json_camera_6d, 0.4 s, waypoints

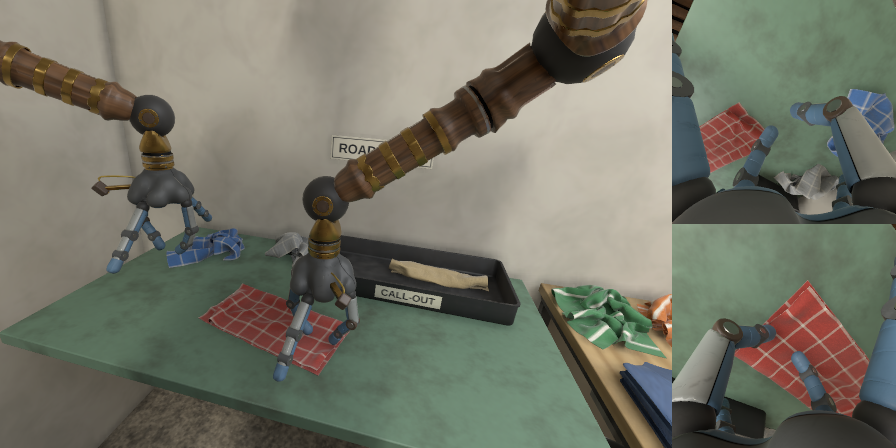R -31 220 685, -5 93 36, -90 -20 39, 38, tips 0 -29 179, 146 0 158, 0 29 179, -146 0 157. L -382 48 768, -6 93 37, -96 -15 22, 31, tips 0 25 179, 146 0 158, 0 -25 179, -146 0 157. Base. Camera 485, 6 -93 -36
{"right": {"position": [-0.031, 0.220, 0.685], "rotation": [-0.431, 0.305, -0.849, -0.901, -0.197, 0.386], "gripper": 0.038, "thumb": [0.000, -0.029, 0.179], "index": [0.146, 0.000, 0.158], "middle": [0.000, 0.029, 0.179], "ring": [-0.146, 0.000, 0.157]}, "left": {"position": [-0.382, 0.048, 0.768], "rotation": [-0.259, 0.340, -0.904, -0.964, -0.147, 0.221], "gripper": 0.031, "thumb": [0.000, 0.025, 0.179], "index": [0.146, 0.000, 0.158], "middle": [0.000, -0.025, 0.179], "ring": [-0.146, 0.000, 0.157]}, "base": [0.000, 0.000, 0.000]}

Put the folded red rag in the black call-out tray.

{"right": {"position": [-0.034, 0.228, 0.689], "rotation": [-0.432, 0.308, -0.848, -0.900, -0.201, 0.386], "gripper": 0.038, "thumb": [0.000, -0.029, 0.179], "index": [0.145, 0.000, 0.158], "middle": [0.000, 0.029, 0.179], "ring": [-0.145, 0.000, 0.158]}, "left": {"position": [-0.382, 0.048, 0.768], "rotation": [-0.259, 0.339, -0.904, -0.964, -0.147, 0.221], "gripper": 0.031, "thumb": [0.000, 0.026, 0.179], "index": [0.146, 0.000, 0.158], "middle": [0.000, -0.026, 0.179], "ring": [-0.146, 0.000, 0.158]}, "base": [0.000, 0.000, 0.000]}
